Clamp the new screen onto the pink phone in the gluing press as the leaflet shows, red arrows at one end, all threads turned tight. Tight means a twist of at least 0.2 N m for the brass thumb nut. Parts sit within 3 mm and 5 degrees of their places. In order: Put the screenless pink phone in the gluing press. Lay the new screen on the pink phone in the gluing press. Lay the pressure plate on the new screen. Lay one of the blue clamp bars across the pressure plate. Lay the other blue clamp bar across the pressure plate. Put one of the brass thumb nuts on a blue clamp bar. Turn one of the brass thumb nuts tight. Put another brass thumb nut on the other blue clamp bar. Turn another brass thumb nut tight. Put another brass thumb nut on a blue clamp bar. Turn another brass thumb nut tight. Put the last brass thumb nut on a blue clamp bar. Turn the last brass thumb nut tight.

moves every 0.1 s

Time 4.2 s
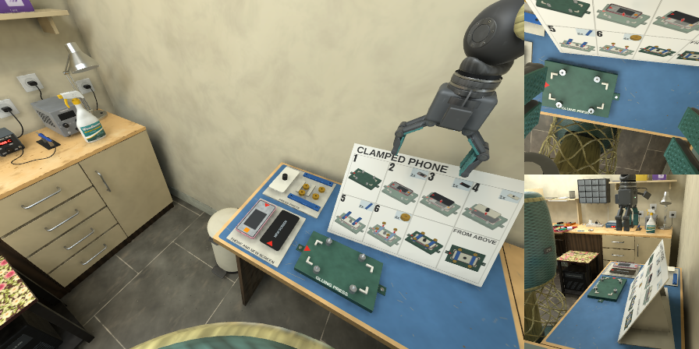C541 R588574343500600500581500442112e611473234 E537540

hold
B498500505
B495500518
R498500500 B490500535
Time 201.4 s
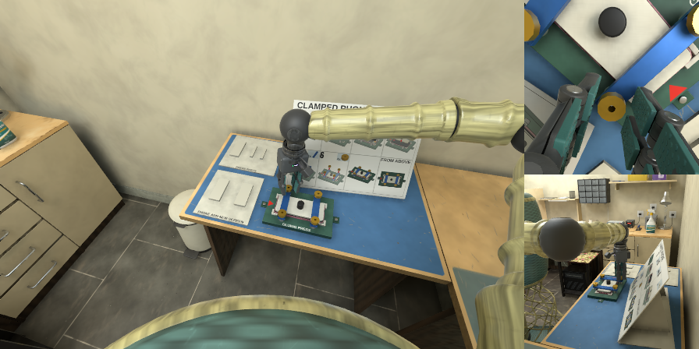C547 R522642369500600500405500467033e635563335 E500546

R500500500500450500500
R500500500500451500500e500502500
R500499500500466500500
R500500500500488500484
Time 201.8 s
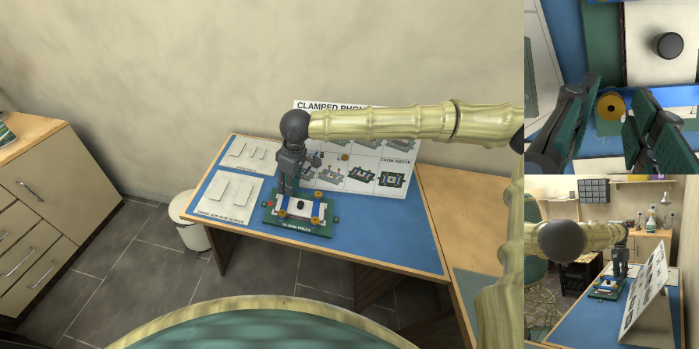C547 R522642369500600500445500416033e635563335 E500546

R500500500500515500500e500500500
R499500499500537500500e500500500
R500500499500547500500e499498500
R500500499500550500500e499498500
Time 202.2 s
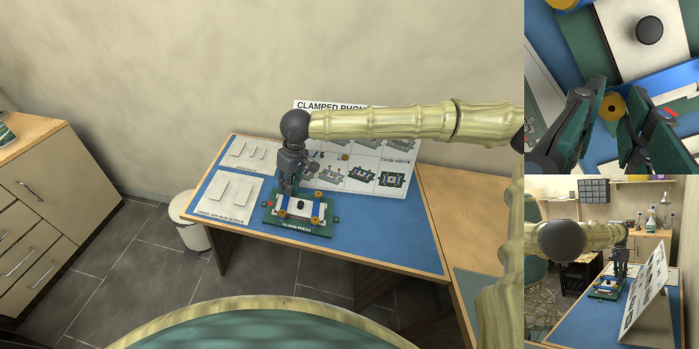C547 R522642369500600500415500447023e635563334 E500546

R500500499500551500491e499497500
R500500499500551500500e499497500
R500500499500550500500e500498500
R500500500500550500500e498500501
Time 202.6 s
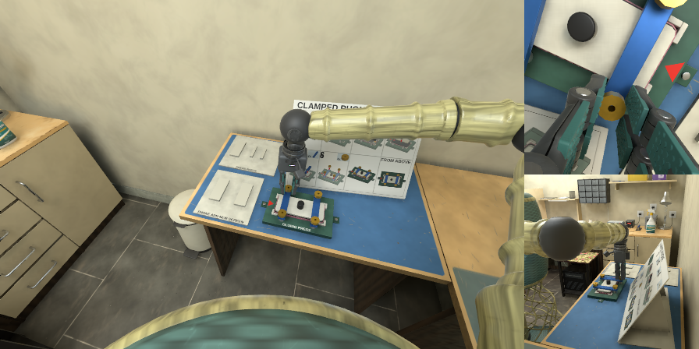C547 R522642369500600501402499519022e635562334 E500546

R500500500500550500500
R500500500500550500500e499497500
R500500499500550500500e499499500
R500500499500550500500e499497500
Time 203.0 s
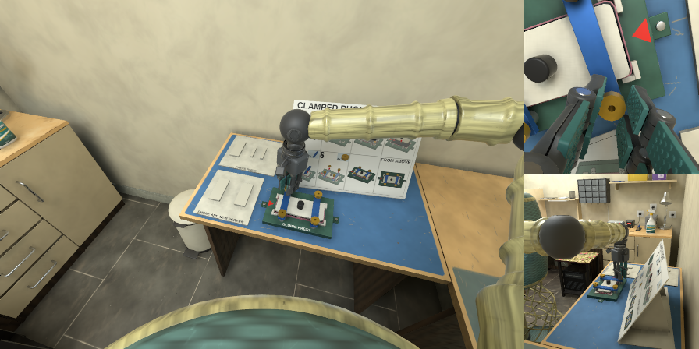C547 R522642369500600501441499581022e635561334 E500546

R500500499500551500500e500497500
R500500499500551500500e500498500
R500500499500551500500e499497500
R500500499500552500500e499497500
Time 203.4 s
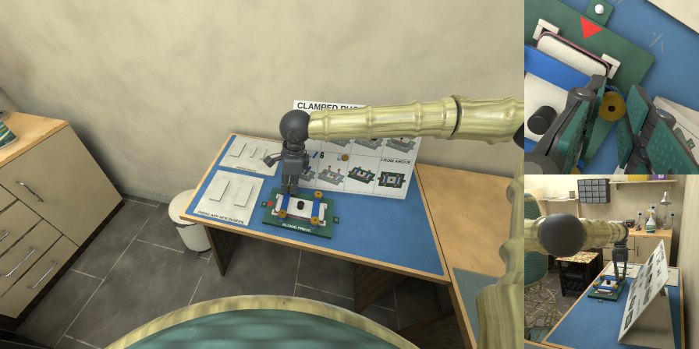C547 R522642369500600501513499599022e634560335 E500546

R500500499500552500500e499497500
R500500499500552500500e499497500
R500500499500553500500e499497500
R500500499499553500500e500498500
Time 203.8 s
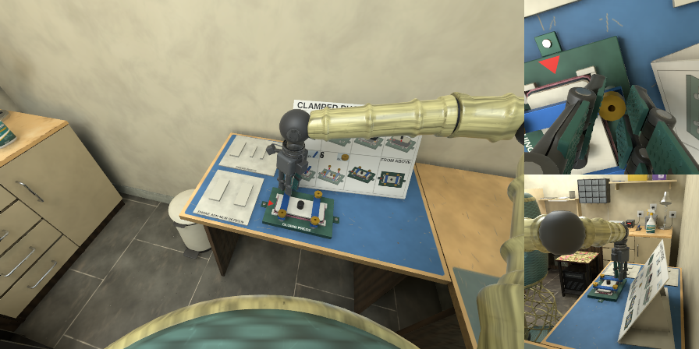C547 R522642369500600501579500561022e634558335 E500546

R500500499499546500500
R500500500500485500500e500500500
hold
hold
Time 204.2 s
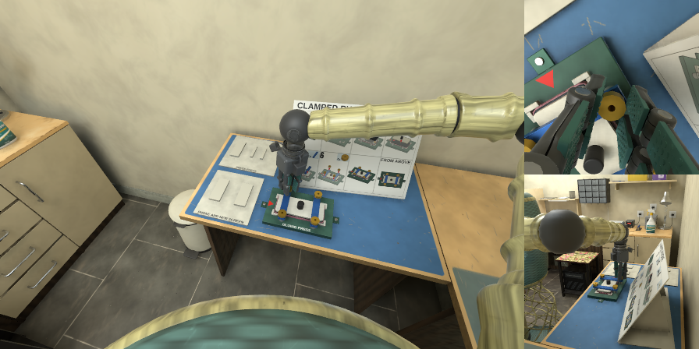C547 R522642369500600500585500553023e634558335 E500546

hold
hold
R500500500500507500500
R500500500500515500500
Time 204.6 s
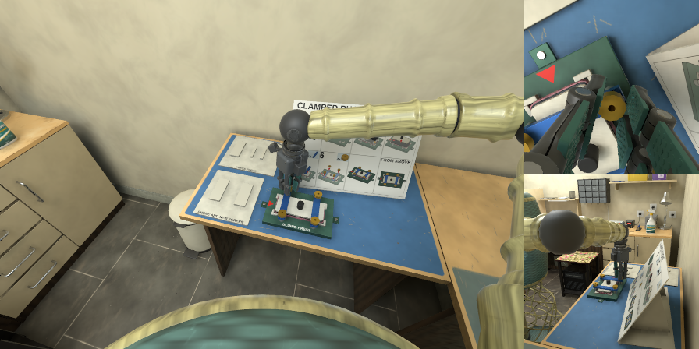C547 R522642369500600500585500553023e634558335 E500546

R500500500500518499500e498500501
R500499500500516499500
R500499500500510500500
hold
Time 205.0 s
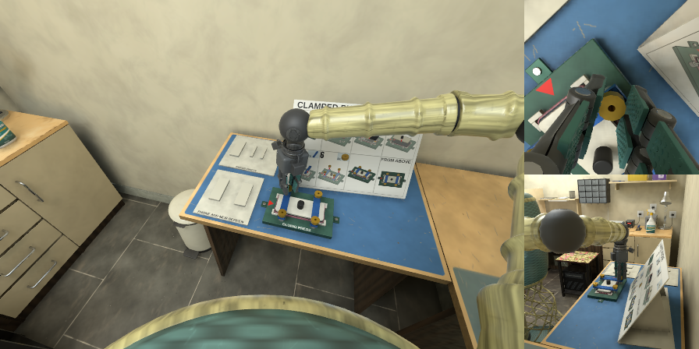C547 R522642369500600500594500535023e634557335 E500546

hold
R500499500500501500510
hold
hold
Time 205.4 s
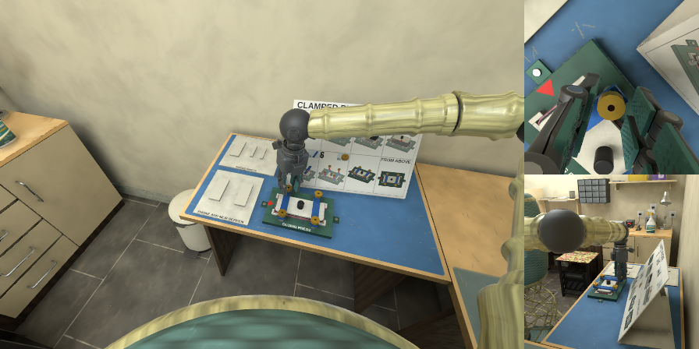C547 R522642369500600500594500534033e634557335 E500546

hold
R499499500
R499494499
R499486499
R500475499e502490496
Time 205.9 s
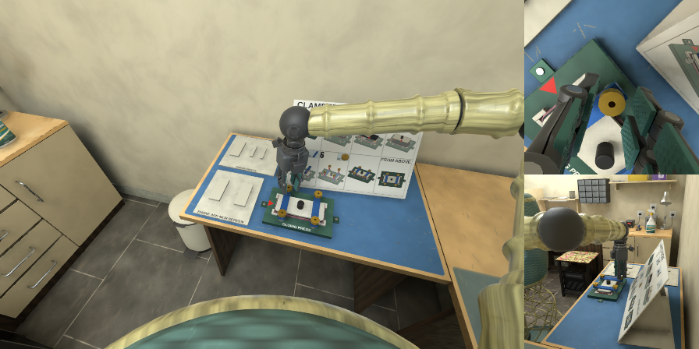C547 R522639369500600500594500533033e634556334 E500546

R500468498500500500540e504487494
R502464493500500500540e504484492
R503463485500500500540e507482489
R504466478500500500540e510484487
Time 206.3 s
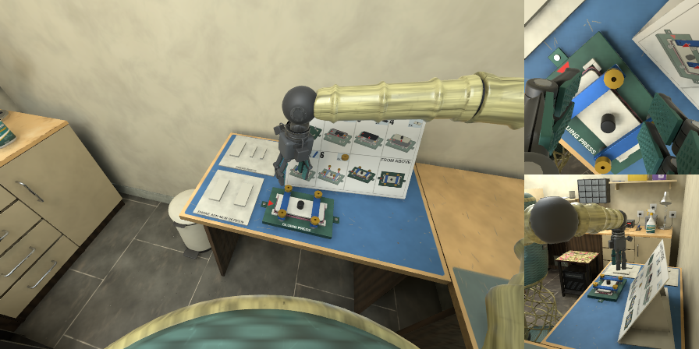C547 R523624366500600501594500533072e636549330 E500546

R506472474500500500540e511487486
R506479476e508490488
R504486482e506493491
R502493490e504497495
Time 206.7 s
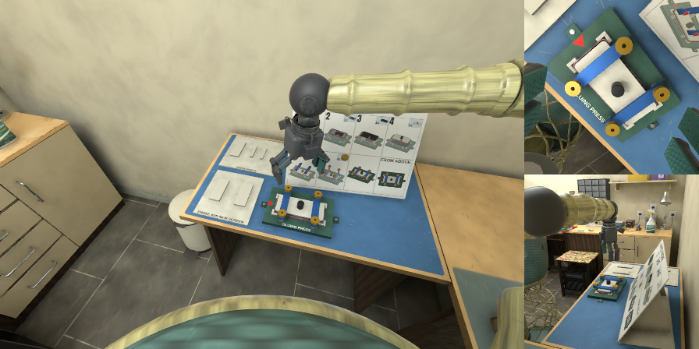C547 R525614356500600501594500533112e641544325 E500546

hold
hold
R499500500
hold
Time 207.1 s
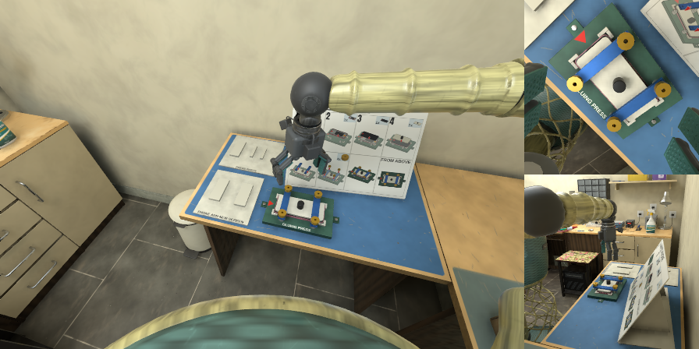C547 R525614355500600501594500533112e641544325 E500546

hold
hold
R499500500
hold
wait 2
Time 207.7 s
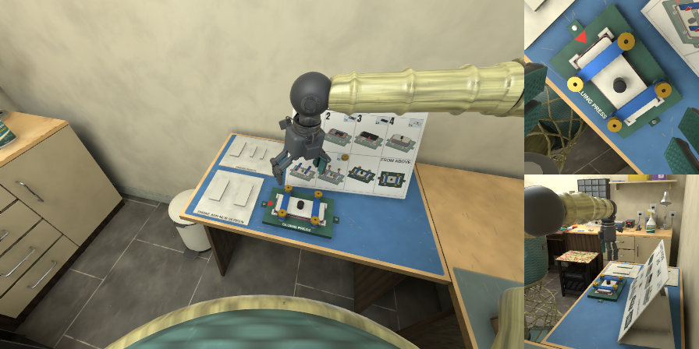C547 R525614355500600501594500533112e641544325 E500546

hold
hold
hold
hold
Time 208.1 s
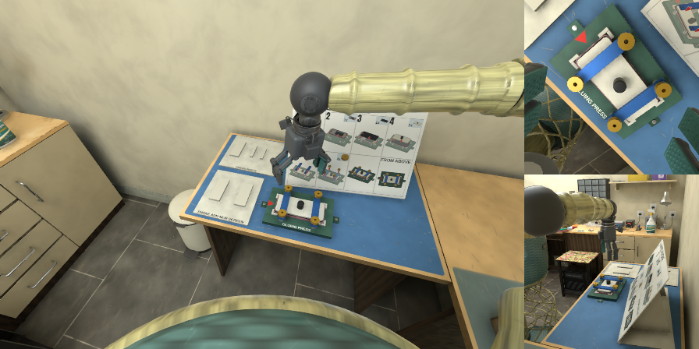C547 R525614355500600501594500533112e641544325 E500546

done
